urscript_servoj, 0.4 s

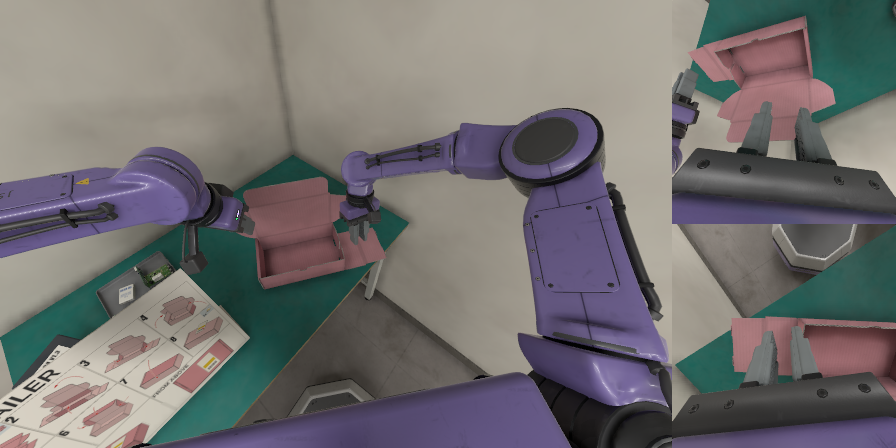R joints 117 18 38 84 -22 -77 40, 509 -140 969, -23 0 -97, -33 94 8, 20. L joints 136 52 59 128 -63 -75 75, 459 134 1142, 40 -14 -91, 33 94 0, 30. Torso joints 826. Base. Head -9 52. Camera 125 -11 1536, 61 -10 -78, -16 -99 0
servoj([2.0411, 0.3060, 0.6674, 1.4744, -0.3808, -1.3450, 0.6991]) # right
rq_move(201) # right
servoj([2.3772, 0.8990, 1.0359, 2.2363, -1.0961, -1.3144, 1.3032]) # left
rq_move(173) # left
set_torso([0.826])
set_base([0.000, 0.000, 0.0000])
set_head([-0.1603, 0.9023])

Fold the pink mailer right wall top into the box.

servoj([1.6735, 0.5342, 1.0400, 1.3188, -0.8533, -1.3588, 0.7770]) # right
